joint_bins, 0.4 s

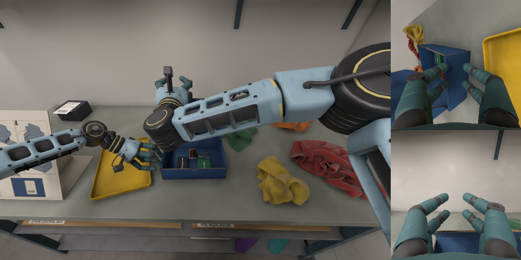R joints 121 3 -112 100 -153 84 23, 583 65 1135, 100 2 0, 2 -100 0, 24, tips 18 -20 131, 19 20 131, -19 21 131, -19 -20 131. L joints 88 63 -102 99 -43 53 104, 475 146 883, 1 -77 -64, 0 64 -77, 24, tips 18 20 131, 19 -20 131, -19 -20 131, -19 20 131. Torso joints 619. Base. Camera 137 2 1329, 76 0 -65, 0 -100 0

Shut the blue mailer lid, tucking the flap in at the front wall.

133 124 120 138 131 134 142 55 128 128 128 128 128 128 128 128 128 128 128 128 128 128 128 128 128 128 128 21 128 128 128 128 128 128 128 129 128 128 128 128 128 128 128 128
